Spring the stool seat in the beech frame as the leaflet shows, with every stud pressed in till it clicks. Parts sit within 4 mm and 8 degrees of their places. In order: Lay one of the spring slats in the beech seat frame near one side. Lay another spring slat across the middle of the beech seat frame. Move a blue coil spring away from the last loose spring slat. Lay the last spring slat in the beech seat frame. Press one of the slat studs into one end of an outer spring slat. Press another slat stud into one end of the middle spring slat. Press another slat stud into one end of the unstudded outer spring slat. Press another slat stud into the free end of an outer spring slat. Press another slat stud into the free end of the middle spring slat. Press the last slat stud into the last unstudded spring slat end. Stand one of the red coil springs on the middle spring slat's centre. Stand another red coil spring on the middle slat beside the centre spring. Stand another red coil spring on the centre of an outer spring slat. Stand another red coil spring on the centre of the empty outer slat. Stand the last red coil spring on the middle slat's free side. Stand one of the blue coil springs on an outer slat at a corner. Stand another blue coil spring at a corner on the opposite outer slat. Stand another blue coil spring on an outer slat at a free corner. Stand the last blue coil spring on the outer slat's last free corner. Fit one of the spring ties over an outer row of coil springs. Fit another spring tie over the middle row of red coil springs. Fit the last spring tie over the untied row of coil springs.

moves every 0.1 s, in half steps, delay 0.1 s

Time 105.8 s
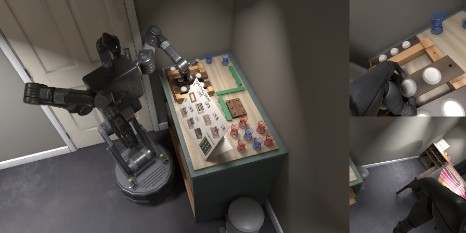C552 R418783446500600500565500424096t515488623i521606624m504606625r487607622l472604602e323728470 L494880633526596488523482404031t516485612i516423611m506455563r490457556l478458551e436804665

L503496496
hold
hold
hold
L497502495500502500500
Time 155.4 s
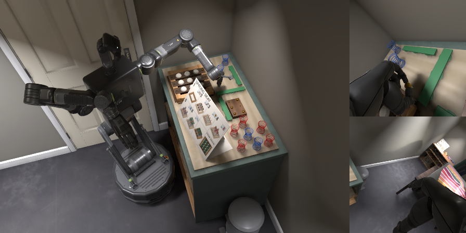C552 R418784445500600500565500424096t515488623i521606624m504606625r487607622l472604602e322729470 L544873610501600501468502405003t518466606i518439607m506455563r490458556l478459551e490796640

L422492599502454502500
L425496594502460500500
L433502583502466500500e439484543
L444512567500474502500
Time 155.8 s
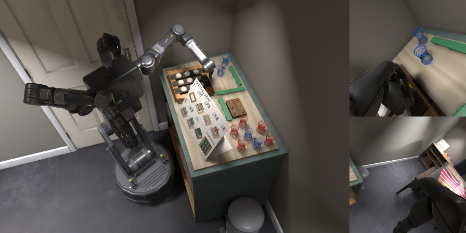C552 R418783446500600500565500424096t515488623i521606624m504606625r487607622l472604602e322729470 L529872630501600502497502400003t518466606i518439607m506455563r490458556l478459551e478792650

L463524544500480502500
L479526524502488500500
L492514509502494500500
hold
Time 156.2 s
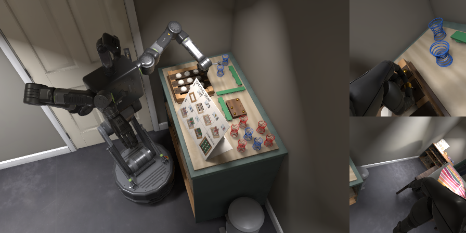C552 R418783446500600500565500424096t515488623i521606624m504606625r487607622l472604602e323729470 L522876638500600502509502400003t518466606i518439607m506455563r490458556l478459551e471790654

hold
hold
hold
hold
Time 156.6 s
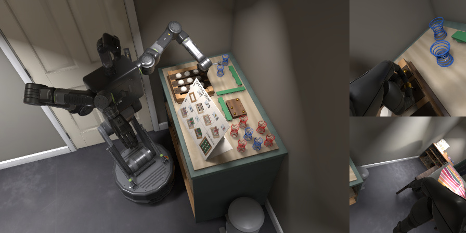C552 R418783446500600500565500424096t515488623i521606624m504606625r487607622l472604602e322729470 L522876638500600502510502401003t518466606i518439607m506455563r490458556l478459551e471790654

L501498496
L501500494
hold
L501498496
hold
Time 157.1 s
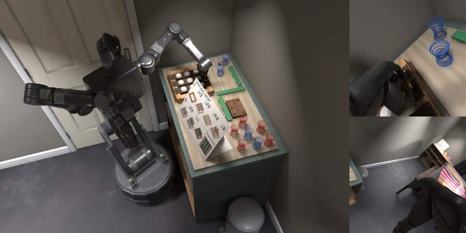C552 R418783446500600500565500424096t515488623i521606624m504606625r487607622l472604602e322729470 L522876638500600502510502401003t518466606i518439607m506455563r490458556l478459551e472791654

hold
L498504498t501485492i504516490r500499500
L497510495t501481489i504519487
L499516496t501480489i504520487
L499518496r500500499
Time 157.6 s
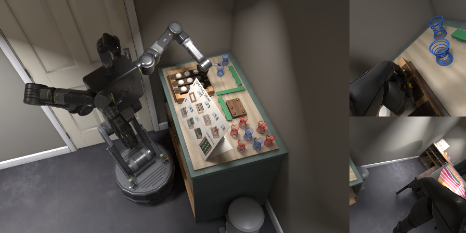C552 R418783446500600500565500424096t515488623i521606624m504606625r487607622l472604602e322729470 L522878638500600502510502401003t518466606i518439607m506455563r490457556l478459551e472791654

L500518498t502480488
L500520498
L500522498
L498520498
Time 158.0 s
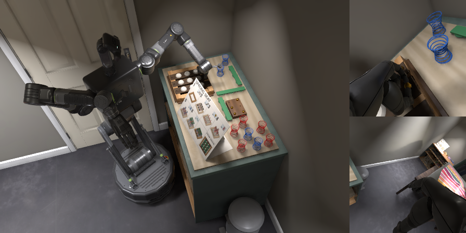C552 R418783446500600500565500424096t515488623i521606624m504606625r487607622l472604602e322729470 L522882638500600502510502401003t516465606i519440608m506455563r490457556l478459551e474791652

L498518498
L499516496
L499518496
L499518496
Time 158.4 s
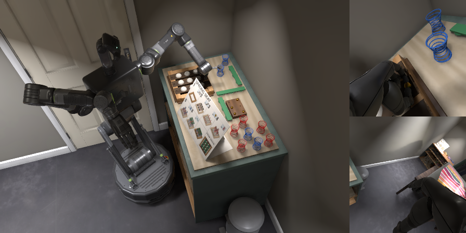C552 R417783445500600500565500424096t515488623i521606624m504606625r487607622l472604602e322729470 L522885638501600503510502401003t516465605i519439607m506455563r490457556l478459551e476792651

hold
Lt504480489i503520489
hold
hold
L497510495t502489495i502511495
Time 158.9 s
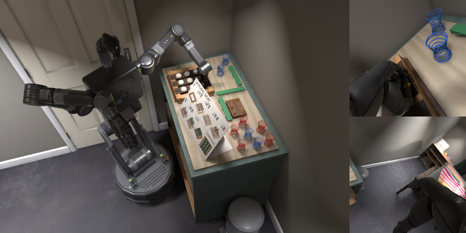C552 R417784445500600500565500424096t515488623i521606624m504606625r487607622l472604602e323729470 L522885638501600503510502401003t516466605i519439606m506455563r490457556l478459551e476792651

L497504495t501500500i501501500
L499502496t500501500i500499500
L499500496t500502500i500498500
L499490496t499503500
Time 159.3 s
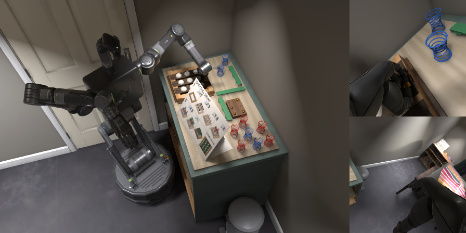C552 R418783446500600500565500424096t515488623i521606624m504606625r487607622l472604602e323729470 L522885638500600502510502401004t517466605i519439606m506455563r490457556l478459551e476792651

L499478496t500504501i500497501
L503462493500506500500t500506501i499494501m500501504r500500503l500500502
L511454486500514500500i498495501m500502507r500501504l500501503
L529458465500528500500t500504501m500501508r500502507l501502506e498504502
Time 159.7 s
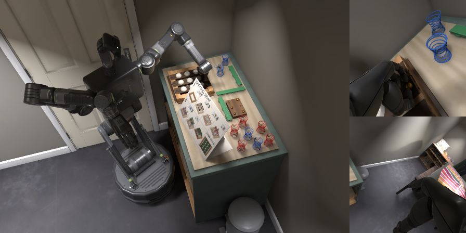C552 R418783446500600500565500424096t515488623i521606624m504606625r487607622l472604602e322729470 L522881638500600502509502400010t516471605i519435607m506456564r490457556l478459551e474791652

L547470448500540500500m500500506l500501503
L557484436500548500500t501501500m500499504r500499503
L557494436500550500500t501500500m500499503r500500502l500500502
L555500437500550500500r500500502l500500503
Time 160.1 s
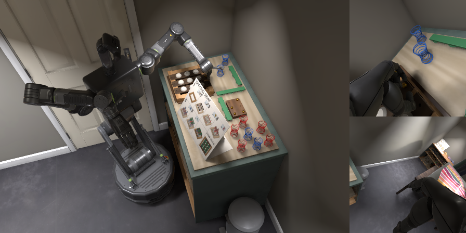C552 R418783446500600500565500424096t515488623i521606624m504606625r487607622l472604602e323729470 L530875629500600502484502401015t516475606i517432608m506457572r490459563l478460556e476792651

L552502441500550500500r500501503l501500502
L549502444498550500500r500501501l501500502
L547502446498552500500r500501501
L547502446500550500500
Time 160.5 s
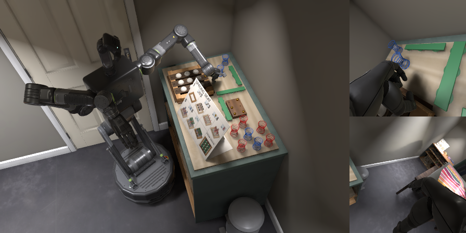C552 R418783446500600500565500424096t515488623i521606624m504606625r487607622l472604602e322729470 L541876618500600501451501413015t517474606i517432608m506456574r490459566l478460558e481793647

L547502446500550498500l500501501
L547502446498550498500
L547502448498550500500
L547502446500550500500
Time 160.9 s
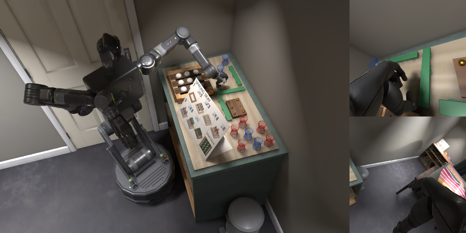C552 R418783446500600500565500424096t515488623i521606624m504606625r487607622l472604602e322729470 L549877609500600501427501432015t517474606i517432608m506456574r490460566l479461560e485794644

L549502444500550500500
L552502441498550500500
L554502439498550500500
L555506437498550498500
